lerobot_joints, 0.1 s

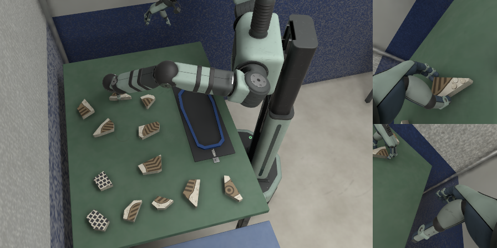R joints 156 44 44 127 58 -2 -15, 460 -219 211, -1 0 -100, 100 0 -1, 81, tips 13 -10 103, 18 89 104, 3 90 105, -11 90 102. L joints 107 3 18 59 -20 -33 -56, 621 40 22, 0 0 -100, -36 93 0, 46, tips 13 -10 104, 20 -70 105, 5 -69 105, -8 -34 55. Torso joints 710. Base. Camera 248 1008 1178, 4 -58 -81, -100 -7 0
{"right_j1.pos": 155.9, "right_j2.pos": 44.3, "right_j3.pos": 44.0, "right_j4.pos": 127.2, "right_j5.pos": 58.4, "right_j6.pos": -2.3, "right_j7.pos": -14.8, "right_grip.pos": 100, "right_thumb_x.pos": 12.5, "right_thumb_y.pos": -10.3, "right_thumb_z.pos": 103.3, "right_index_x.pos": 17.8, "right_index_y.pos": 89.0, "right_index_z.pos": 104.3, "right_middle_x.pos": 3.3, "right_middle_y.pos": 89.6, "right_middle_z.pos": 105.3, "right_ring_x.pos": -10.5, "right_ring_y.pos": 89.9, "right_ring_z.pos": 102.2, "left_j1.pos": 107.0, "left_j2.pos": 3.1, "left_j3.pos": 17.5, "left_j4.pos": 58.6, "left_j5.pos": -20.1, "left_j6.pos": -33.3, "left_j7.pos": -55.5, "left_grip.pos": 58, "left_thumb_x.pos": 12.9, "left_thumb_y.pos": -10.2, "left_thumb_z.pos": 104.4, "left_index_x.pos": 19.6, "left_index_y.pos": -70.0, "left_index_z.pos": 105.4, "left_middle_x.pos": 5.2, "left_middle_y.pos": -68.5, "left_middle_z.pos": 105.2, "left_ring_x.pos": -8.4, "left_ring_y.pos": -33.7, "left_ring_z.pos": 55.5, "t1.pos": 710.1, "forward.pos": 0.0, "left.pos": 0.0, "turn_left.pos": 0.0}

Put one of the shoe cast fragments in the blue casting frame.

{"right_j1.pos": 155.9, "right_j2.pos": 44.3, "right_j3.pos": 44.0, "right_j4.pos": 127.2, "right_j5.pos": 58.4, "right_j6.pos": -2.3, "right_j7.pos": -14.8, "right_grip.pos": 100, "right_thumb_x.pos": 12.5, "right_thumb_y.pos": -10.3, "right_thumb_z.pos": 103.3, "right_index_x.pos": 17.8, "right_index_y.pos": 89.0, "right_index_z.pos": 104.3, "right_middle_x.pos": 3.3, "right_middle_y.pos": 89.6, "right_middle_z.pos": 105.3, "right_ring_x.pos": -10.6, "right_ring_y.pos": 89.9, "right_ring_z.pos": 102.2, "left_j1.pos": 107.0, "left_j2.pos": 3.1, "left_j3.pos": 17.5, "left_j4.pos": 58.6, "left_j5.pos": -20.1, "left_j6.pos": -33.3, "left_j7.pos": -55.5, "left_grip.pos": 56, "left_thumb_x.pos": 12.9, "left_thumb_y.pos": -8.6, "left_thumb_z.pos": 104.4, "left_index_x.pos": 19.6, "left_index_y.pos": -64.9, "left_index_z.pos": 105.4, "left_middle_x.pos": 5.7, "left_middle_y.pos": -69.1, "left_middle_z.pos": 105.2, "left_ring_x.pos": -8.4, "left_ring_y.pos": -33.8, "left_ring_z.pos": 55.2, "t1.pos": 710.1, "forward.pos": -0.1, "left.pos": -0.1, "turn_left.pos": 0.0}
